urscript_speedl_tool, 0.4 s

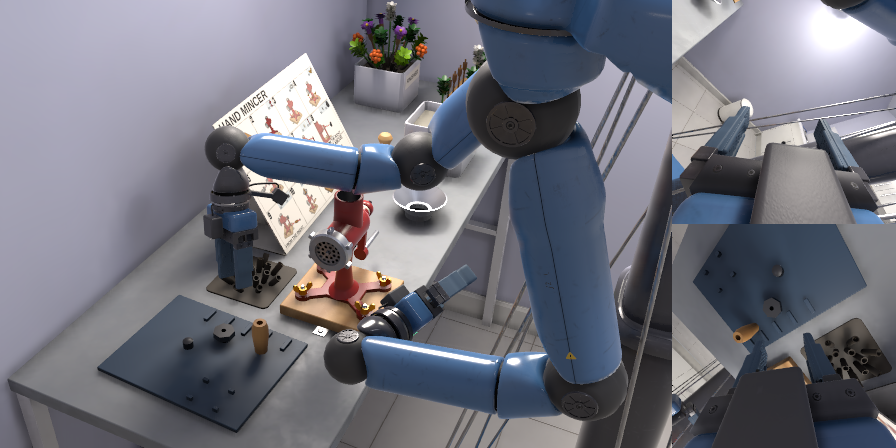R -164 796 1031, 3 96 -28, -58 25 78, 54. L 191 744 932, 72 0 70, 37 -85 -38, 94. Base. Camera 901, 1 55 83, 100 -1 0

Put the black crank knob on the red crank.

speedl(in_tool([0.080, -0.049, 0.091, -0.42, -0.39, -0.76]), a=5) # right
rq_move(109) # right
speedl(in_tool([0.000, 0.000, 0.000, 0.00, 0.00, 0.00]), a=5) # left
rq_move(1) # left
set_base([0.000, 0.000, 0.000])
